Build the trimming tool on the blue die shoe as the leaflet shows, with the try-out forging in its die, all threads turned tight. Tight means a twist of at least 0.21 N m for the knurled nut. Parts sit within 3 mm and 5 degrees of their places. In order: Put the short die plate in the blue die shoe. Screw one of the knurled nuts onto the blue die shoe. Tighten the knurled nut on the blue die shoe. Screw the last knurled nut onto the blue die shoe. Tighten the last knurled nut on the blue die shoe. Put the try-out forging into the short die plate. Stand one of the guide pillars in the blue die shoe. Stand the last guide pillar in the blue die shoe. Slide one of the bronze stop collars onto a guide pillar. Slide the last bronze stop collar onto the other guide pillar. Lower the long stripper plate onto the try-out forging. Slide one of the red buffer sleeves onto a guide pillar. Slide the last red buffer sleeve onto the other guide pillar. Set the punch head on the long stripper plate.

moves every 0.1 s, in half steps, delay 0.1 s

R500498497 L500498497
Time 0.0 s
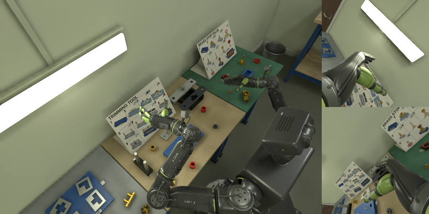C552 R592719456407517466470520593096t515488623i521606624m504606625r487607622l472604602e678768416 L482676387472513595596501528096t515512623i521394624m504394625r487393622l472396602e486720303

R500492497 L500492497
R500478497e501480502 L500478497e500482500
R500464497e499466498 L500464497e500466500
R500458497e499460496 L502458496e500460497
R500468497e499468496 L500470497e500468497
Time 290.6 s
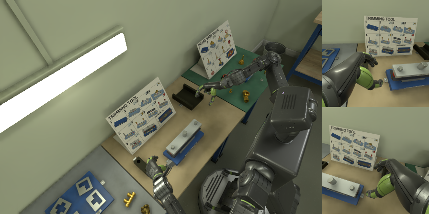C552 R549723434462586465430498571074t515502625i524592626m506591625r490540566l479539559e647696476 L487744347534577553585500447050t515486624i523421625m507421625r490460566l478461560e532700245

hold
hold
hold
R504498500
hold
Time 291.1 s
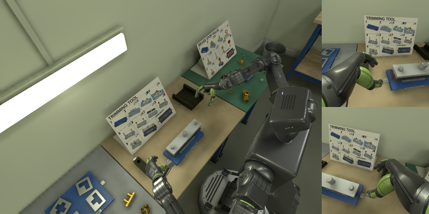C552 R549724434463586465430498571074t515502625i524592626m506591625r490540566l479539559e647696476 L486744347534577553585499447050t515486624i523421625m507421625r490460566l478461560e532700245

hold
hold
hold
hold
hold
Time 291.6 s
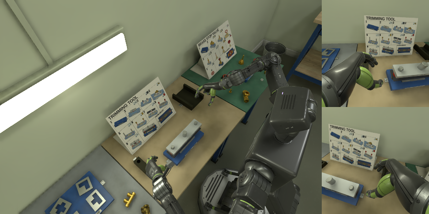C552 R549724434463586465430499571074t515502625i524592626m506591625r490540566l479539559e647696476 L486744347534577553585499447050t515486624i523421625m507421625r490460566l478461560e532700245

hold
hold
hold
hold
hold
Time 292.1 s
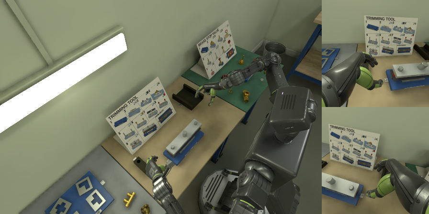C552 R549724434463586465430498571074t515502625i524592626m506591625r490540566l479539559e647696476 L486744347534577553585499447050t515486624i523421625m507421625r490460566l478461560e532700245

done
